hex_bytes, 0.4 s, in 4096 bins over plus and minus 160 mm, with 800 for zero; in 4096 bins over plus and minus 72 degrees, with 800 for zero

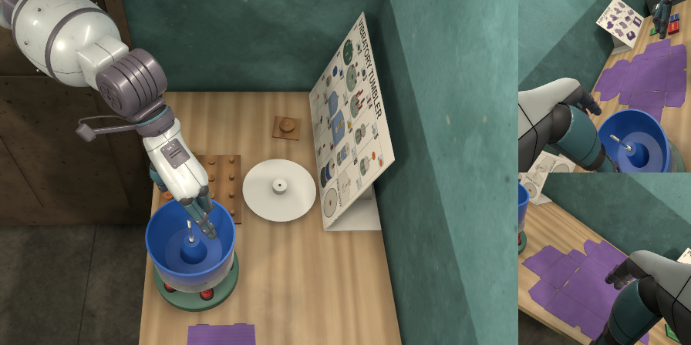R -201 892 93, 0 100 -1, 100 0 8, 119, tips 21 -14 152, 30 130 154, 6 130 154. L -102 834 476, 5 100 1, -69 3 72, 78, tips 21 9 153, 21 -125 154, 9 -55 93. Base. Camera 1098, 3 83 55, 100 -3 0

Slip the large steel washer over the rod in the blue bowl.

8008008008008008000008008008008008008008008008005FBBCA92B80F8138648008017C28098018B2806800800800800800800
